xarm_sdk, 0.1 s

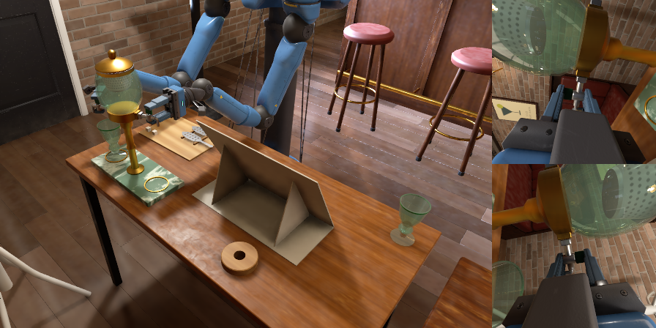R 778 -37 995, 74 67 0, 0 0 100, 38. L 701 136 995, 100 7 0, 0 1 -100, 38. Base. Camera 1251 1023 1551, -60 -54 -59, -68 74 2
right.set_servo_cartesian([777.8, -37.4, 994.7, 90.1, -0.2, 132.0])
right.set_gripper_position(342)
left.set_servo_cartesian([701.5, 136.1, 995.1, -90.0, 0.4, -86.0])
left.set_gripper_position(342)
base.move(0.0, 0.0, 0.0)

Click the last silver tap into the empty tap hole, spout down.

right.set_servo_cartesian([773.7, -26.8, 994.4, 90.2, -0.3, 133.1])
right.set_gripper_position(231)
left.set_servo_cartesian([703.9, 127.4, 995.5, -89.8, 0.0, -87.2])
left.set_gripper_position(235)
base.move(0.0, -0.2, 0.0)
